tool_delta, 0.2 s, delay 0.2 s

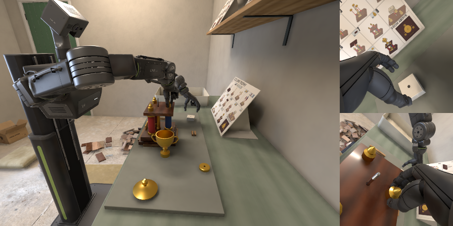R -6 246 727, 0 100 -3, 28 3 96, 19, tips 12 23 104, 21 55 106, 5 54 105, -8 33 53, -17 33 48. L 139 357 940, -2 100 -8, -97 0 23, 63, tips 12 -1 105, 20 -77 105, 5 -77 106, -8 -34 56, -18 -33 50. Base. Camera 440, 0 37 93, 100 0 0

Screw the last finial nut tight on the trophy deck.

R501500499499502618485t503518494i498489497m500492497r500500497l500500498 L500500500500500500499t500500500i500500500m500501500r500500499l501500500 B500500500
